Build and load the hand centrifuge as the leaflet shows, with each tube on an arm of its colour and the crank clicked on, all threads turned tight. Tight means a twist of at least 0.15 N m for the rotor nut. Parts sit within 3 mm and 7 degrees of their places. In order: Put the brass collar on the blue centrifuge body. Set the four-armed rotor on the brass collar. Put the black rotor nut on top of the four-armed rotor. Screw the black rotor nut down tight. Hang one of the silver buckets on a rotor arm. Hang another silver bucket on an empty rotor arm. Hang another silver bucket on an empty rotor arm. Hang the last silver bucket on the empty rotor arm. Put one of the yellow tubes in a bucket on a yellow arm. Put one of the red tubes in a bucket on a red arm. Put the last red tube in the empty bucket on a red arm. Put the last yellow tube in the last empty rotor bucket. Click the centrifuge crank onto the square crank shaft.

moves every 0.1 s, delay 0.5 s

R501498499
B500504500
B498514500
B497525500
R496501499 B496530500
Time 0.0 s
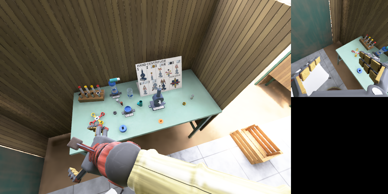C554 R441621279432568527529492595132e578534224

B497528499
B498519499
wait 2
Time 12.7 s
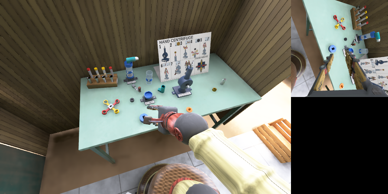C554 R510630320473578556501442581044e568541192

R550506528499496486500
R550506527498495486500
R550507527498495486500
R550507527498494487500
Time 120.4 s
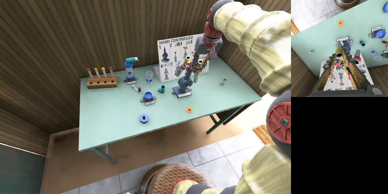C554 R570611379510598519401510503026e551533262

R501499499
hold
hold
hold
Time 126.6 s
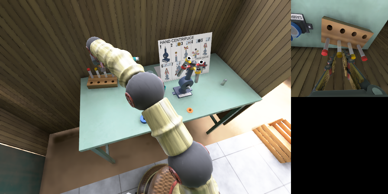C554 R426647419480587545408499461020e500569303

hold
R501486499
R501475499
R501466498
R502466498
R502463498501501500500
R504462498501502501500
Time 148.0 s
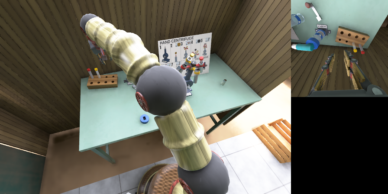C554 R437621408489589544408508461034e508554292

R473519506501493504500
R486516504
R496508501501499502500
R500503499
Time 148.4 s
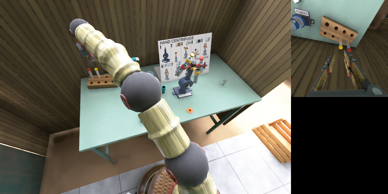C554 R415628412478589541415503447034e497567301

R502500499
hold
R501500499
hold
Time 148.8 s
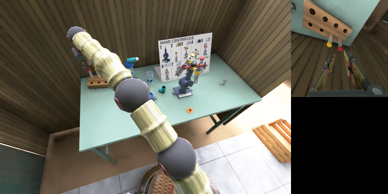C554 R403637415471588538421500439034e491578306

hold
hold
hold
hold
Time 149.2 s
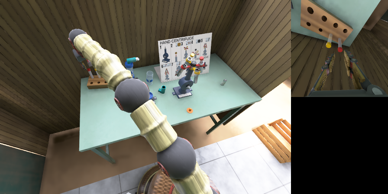C554 R402638415470587539421500439034e490579307

R502498498
hold
R502497498
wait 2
R499507499500499500500
R496516500
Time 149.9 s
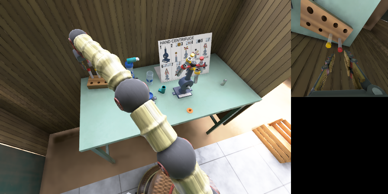C554 R402638415470587539421500439034e490579307

R496520501
R497515502500500501481
R500508500
R501502499
hold
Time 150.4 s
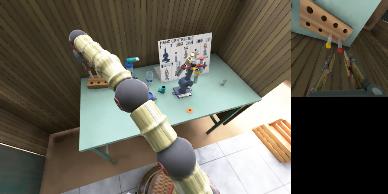C554 R401640416470587538421500438034e490579307

hold
hold
hold
hold
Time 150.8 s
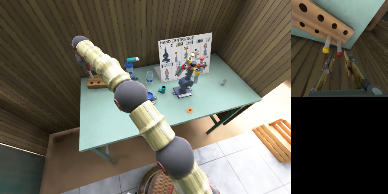C554 R400647416469587538421499438033e489582308

R501498498501500500494
hold
R502498498500500500500
hold
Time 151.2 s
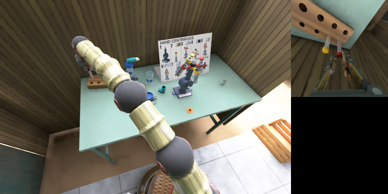C554 R400647417469587538421499438019e489583309

hold
R501487498
R501475498
R501465498
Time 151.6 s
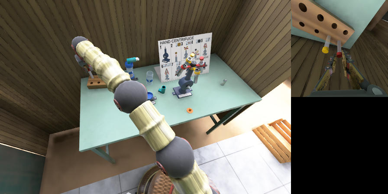C554 R400647417469587539421500438019e489582308

R502465498
R503464498
R505463497500501501500
R512457496499503501500
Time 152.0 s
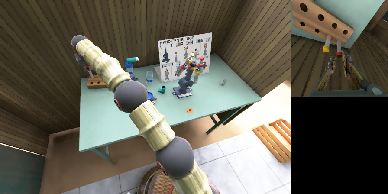C554 R400644417469587538421499438019e489582308

R521452495498505502500
R530453493498506502500
R537457492498506502500
R542461491499506502500
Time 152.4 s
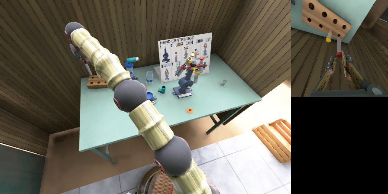C554 R401630417469587538421499438019e489582309

R545466492498506502500
R547470492498505502500
R547473492498505502500
R549474491498506502500
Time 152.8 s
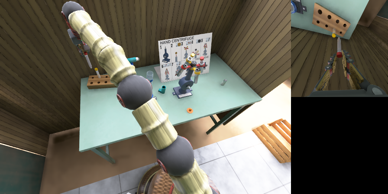C554 R410611415470587539417496444019e493576308

R550475491498506502500
R551478491498506502500
R552480492498506501500
R552481491498505501500
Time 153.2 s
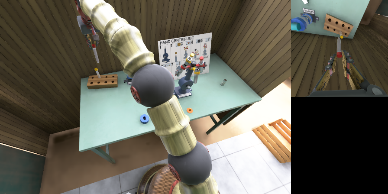C554 R428597413469587539413491451019e505560300

R552482491498505502500
R553484491498506502500
R553485491498506502500
R553486491498506501500
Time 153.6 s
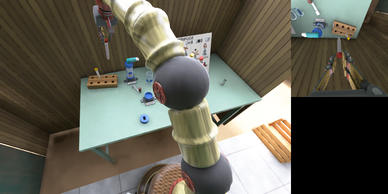C554 R449588410470587540410487459019e518548292

R553487491498506501500
R554489491498506502500
R554490491498505502500
R555491491498505502500
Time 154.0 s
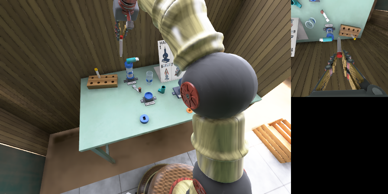C554 R471581406470587540407483467019e529540283

R554492491498506502500
R554494491498506501500
R554494491498506501500
R555495491498506502500
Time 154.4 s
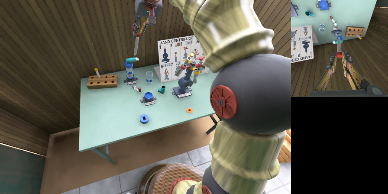C554 R494577403470587540405479476019e538535275

R555497491498506502500
R555499490498506501500
R554500491499506501500
R554502491499506502500
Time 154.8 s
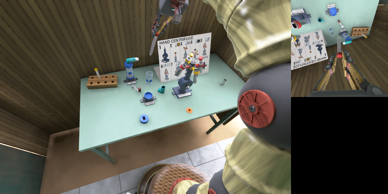C554 R517575400471587540404475484019e545533269

R554505490498506502500
R550510490498505502500
R544515491498505501500
R528516492499504500500
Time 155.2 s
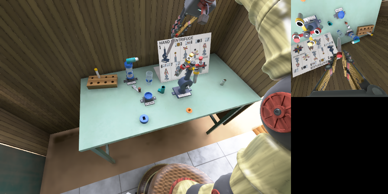C554 R540574396471587541404472493019e550532265

R512514494
R502509496500501500500
R499504498
R500500499
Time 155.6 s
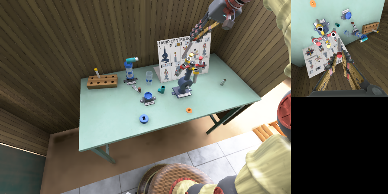C554 R561578393471586541405468501019e555532264

R500499499
hold
hold
hold
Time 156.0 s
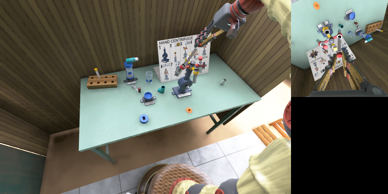C554 R566584391472587541406467504019e556532262

hold
hold
R500499499
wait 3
R499502496501500500500
R496507494502501500500
R494511494
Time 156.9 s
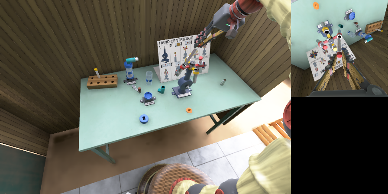C554 R566584391472587541406467504019e556532262

R494515495
R493522497500499500500
R491528496500498501500
R491528495500496501500
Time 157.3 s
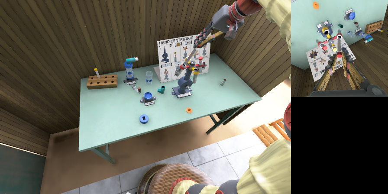C554 R565585390472586542406467504019e556532261

R492524494500495500500
R495517496500496500500
R497510497500498500500
R499503498
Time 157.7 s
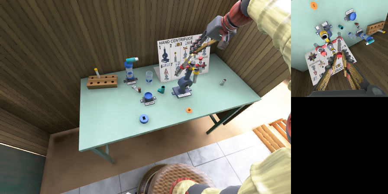C554 R562594389472586543406467504019e555531259

hold
hold
hold
R501499499500500500511
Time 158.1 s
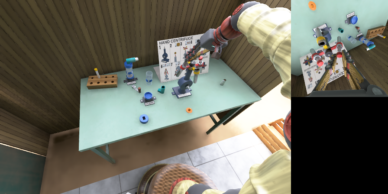C554 R559604388469586541406467498019e554532258

R501498499
hold
hold
hold
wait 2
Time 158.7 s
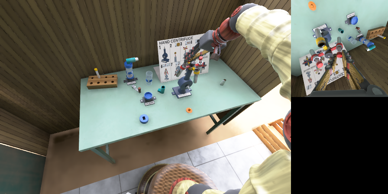C554 R558605388469586541406467498019e554532259

hold
R504488497
R504477495501499500504
R492470496501498499500
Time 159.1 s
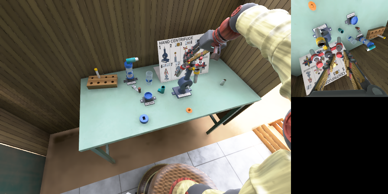C554 R558604388469586541406467498030e554532259

R476472499501496498500
R460482504502495497500
R451494507502494497500
R447502507502494497500
R448506507502494498500
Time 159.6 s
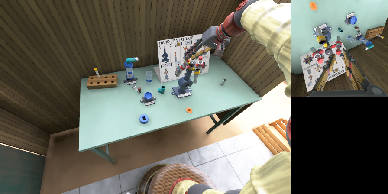C554 R559599387469586541406467497030e554532257

R449508507502494498500
R450508508502495498500
R449509508502495498500
R449510508503494498500
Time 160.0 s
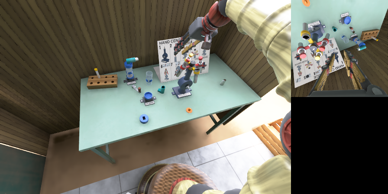C554 R541593390470586541405472489034e551531257

R450511508503494498500
R450512508502494498500
R450512508502494498500
R450513508502494498500
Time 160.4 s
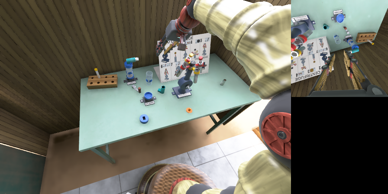C554 R519597394471587540405477481034e547532260

R450512508502495498500
R451513508502495498500
R451513508502494498500
R451513508502494498500
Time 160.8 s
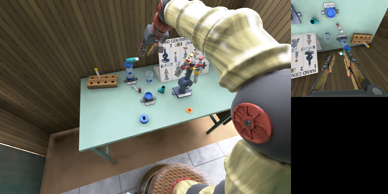C554 R497603398471587540406481472034e542534267

R451514508503494499500
R451514508503494499500
R451514508502494498500
R451515509502494498500
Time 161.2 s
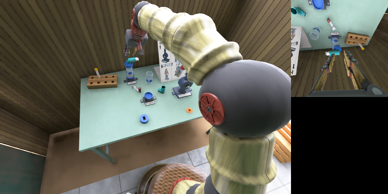C554 R476609402472587540407486465034e534538275

R452517509502495498500
R453517508503495498500
R453517508503494498500
R454519508502494498500
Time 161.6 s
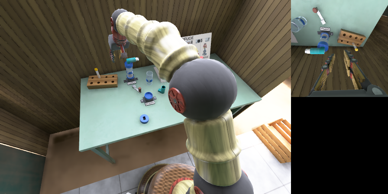C554 R454616406471587540411491456034e524544284

R458522509502495498500
R464523509502495498500
R476520506
R489514504502498501500
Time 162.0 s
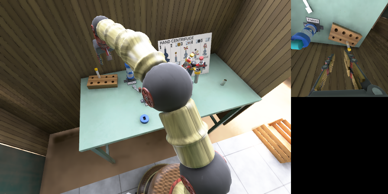C554 R433624410472587540414496449034e512553293

R498506501
R501502499
R501500499500500500500
hold
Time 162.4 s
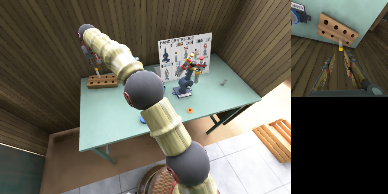C554 R416634414473588539418500443034e500566302

hold
hold
hold
hold
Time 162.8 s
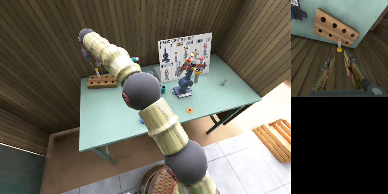C554 R414637416471587540419500442034e498569304

R499508501
R497517503501500501500
R497521503
R498515502500500501481
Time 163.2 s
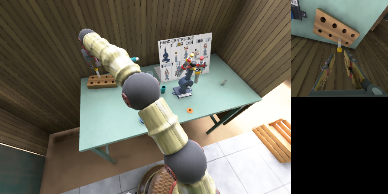C554 R414638416472587540419500442034e498570304

R500508500
R501502500
hold
hold
